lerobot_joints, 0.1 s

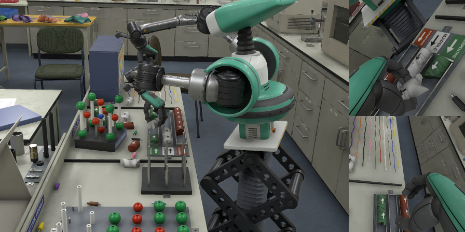R joints 130 23 -126 74 -79 107 -47, 558 -234 1044, -5 2 -100, -14 -99 -1, 43, tips 15 18 125, 24 76 125, 6 76 126, -10 40 66, -21 39 60. L joints 98 0 -107 59 130 -96 -124, 429 -50 870, 0 0 -100, 100 0 0, 32, tips 15 -23 124, 23 -70 125, 6 -70 125, -10 -43 56, -22 -41 51. Torso joints 234. Base. Camera -273 1538 1562, 34 -87 -36, -93 -37 3
{"right_j1.pos": 130.1, "right_j2.pos": 22.9, "right_j3.pos": -126.4, "right_j4.pos": 73.6, "right_j5.pos": -78.6, "right_j6.pos": 107.2, "right_j7.pos": -46.9, "right_grip.pos": 44, "right_thumb_x.pos": 14.7, "right_thumb_y.pos": 18.1, "right_thumb_z.pos": 124.6, "right_index_x.pos": 23.7, "right_index_y.pos": 75.7, "right_index_z.pos": 125.5, "right_middle_x.pos": 6.2, "right_middle_y.pos": 75.7, "right_middle_z.pos": 125.6, "right_ring_x.pos": -10.1, "right_ring_y.pos": 40.2, "right_ring_z.pos": 65.8, "right_little_x.pos": -21.1, "right_little_y.pos": 39.2, "right_little_z.pos": 59.5, "left_j1.pos": 98.1, "left_j2.pos": -0.1, "left_j3.pos": -107.2, "left_j4.pos": 59.5, "left_j5.pos": 130.2, "left_j6.pos": -95.8, "left_j7.pos": -124.0, "left_grip.pos": 33, "left_thumb_x.pos": 14.9, "left_thumb_y.pos": -23.3, "left_thumb_z.pos": 124.3, "left_index_x.pos": 23.3, "left_index_y.pos": -69.9, "left_index_z.pos": 125.3, "left_middle_x.pos": 6.4, "left_middle_y.pos": -70.1, "left_middle_z.pos": 125.3, "left_ring_x.pos": -9.8, "left_ring_y.pos": -42.6, "left_ring_z.pos": 55.9, "left_little_x.pos": -21.7, "left_little_y.pos": -41.5, "left_little_z.pos": 51.1, "t1.pos": 233.5, "forward.pos": 0.0, "left.pos": 0.0, "turn_left.pos": 0.0}

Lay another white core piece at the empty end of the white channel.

{"right_j1.pos": 130.2, "right_j2.pos": 23.4, "right_j3.pos": -126.5, "right_j4.pos": 73.9, "right_j5.pos": -78.7, "right_j6.pos": 107.0, "right_j7.pos": -47.0, "right_grip.pos": 44, "right_thumb_x.pos": 14.7, "right_thumb_y.pos": 18.1, "right_thumb_z.pos": 124.6, "right_index_x.pos": 23.7, "right_index_y.pos": 75.7, "right_index_z.pos": 125.5, "right_middle_x.pos": 6.2, "right_middle_y.pos": 75.7, "right_middle_z.pos": 125.6, "right_ring_x.pos": -10.1, "right_ring_y.pos": 40.4, "right_ring_z.pos": 65.6, "right_little_x.pos": -21.3, "right_little_y.pos": 39.3, "right_little_z.pos": 58.9, "left_j1.pos": 98.1, "left_j2.pos": -0.6, "left_j3.pos": -107.2, "left_j4.pos": 58.9, "left_j5.pos": 130.2, "left_j6.pos": -95.9, "left_j7.pos": -123.9, "left_grip.pos": 17, "left_thumb_x.pos": 15.9, "left_thumb_y.pos": -35.3, "left_thumb_z.pos": 121.3, "left_index_x.pos": 22.8, "left_index_y.pos": -65.8, "left_index_z.pos": 124.4, "left_middle_x.pos": 6.4, "left_middle_y.pos": -64.1, "left_middle_z.pos": 123.3, "left_ring_x.pos": -9.9, "left_ring_y.pos": -42.9, "left_ring_z.pos": 55.7, "left_little_x.pos": -21.2, "left_little_y.pos": -41.0, "left_little_z.pos": 51.6, "t1.pos": 233.6, "forward.pos": -0.4, "left.pos": -6.6, "turn_left.pos": 0.4}
